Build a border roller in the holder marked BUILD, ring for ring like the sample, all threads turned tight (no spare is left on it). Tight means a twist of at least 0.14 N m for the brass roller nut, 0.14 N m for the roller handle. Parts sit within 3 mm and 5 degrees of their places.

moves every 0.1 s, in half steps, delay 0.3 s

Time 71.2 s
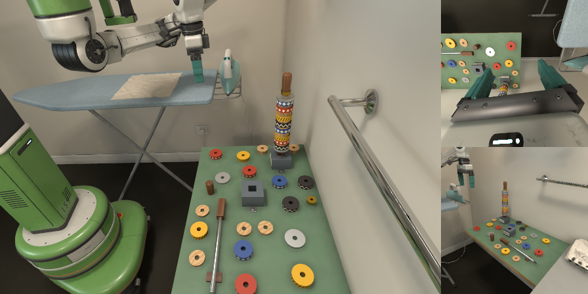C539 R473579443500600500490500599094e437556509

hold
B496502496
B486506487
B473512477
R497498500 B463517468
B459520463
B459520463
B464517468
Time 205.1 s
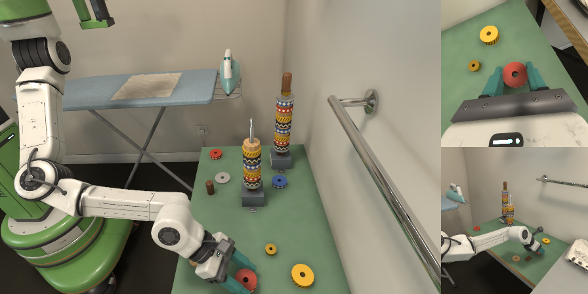C539 R501652311568569477468500405049e380599350

R512408563500484500500
R512408565500484500500
R510406564500486500500
R510406564502486499500
R512408563502484499500
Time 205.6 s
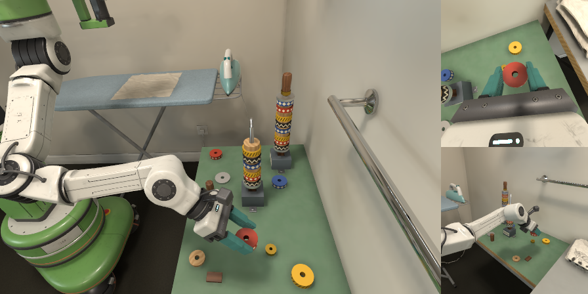C539 R503627325570569485479500402049e377589343

R512408563500484500500
R510408564500484500500
R510408564500486500500
R510410566500486500500
R511414570500486500500
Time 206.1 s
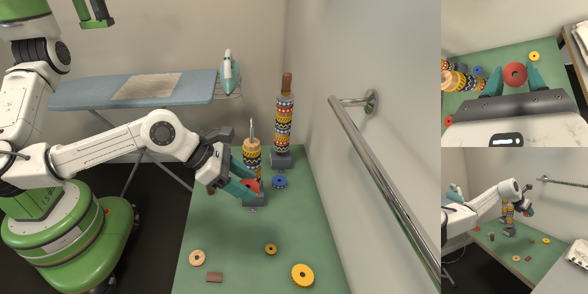C539 R506603342572569494492500400049e379576338

R513428575500486500500
R515444581500488500500
R514464585500492500500
R513482582500494500500
R510502566
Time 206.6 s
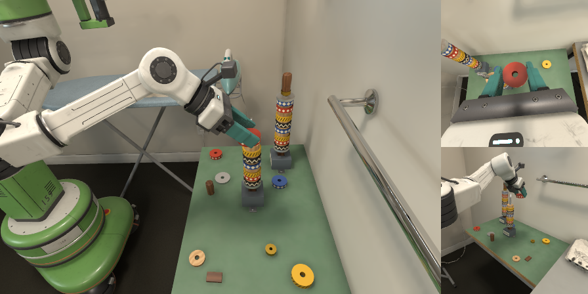C539 R509580360572569504505500400049e387562336

R507518548502496499500
R505530526e508518506
R503536510e501518504
R500536500
R498532501
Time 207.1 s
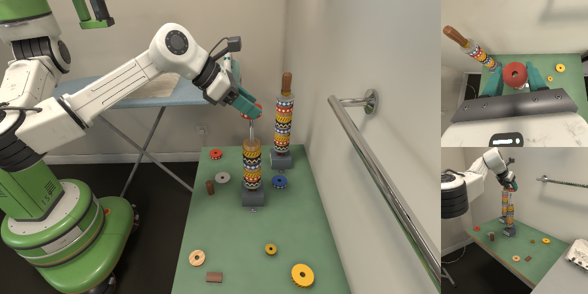C539 R512577379572569508511500401049e396560338

R500518500
R500506500
hold
hold
hold
